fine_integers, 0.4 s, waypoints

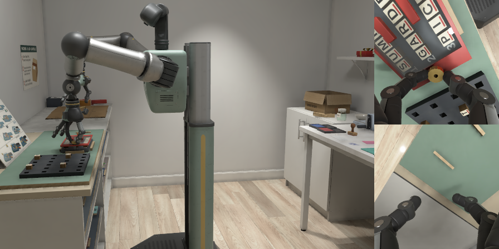R 468 -394 188, -1 0 -100, 73 69 -1, 48, tips 0 -33 145, 23 103 129, 0 32 146, -23 103 129. L 450 73 73, 0 1 -100, -79 62 1, 19, tips 0 18 145, 23 -104 128, 0 -19 146, -23 -103 128. Base. Camera 216 1772 454, -15 -97 -19, -99 16 0
46754,-39372,18799,-12390,-28824,96,4768,0,-3339,14461,2303,10260,12919,0,3199,14611,-2303,10289,12876,45022,7304,7340,-13719,28209,132,1942,0,1814,14479,2303,-10352,12814,0,-1898,14617,-2303,-10336,12813,0,0,0

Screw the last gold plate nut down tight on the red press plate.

46767,-39363,18809,-12393,-28830,105,4842,0,-3401,14443,2303,10252,12927,0,3268,14607,-2303,10334,12832,45061,7325,7344,-439,31409,205,432,0,656,14023,2303,-10359,12806,0,-487,14103,-2303,-10344,12804,1,3,3
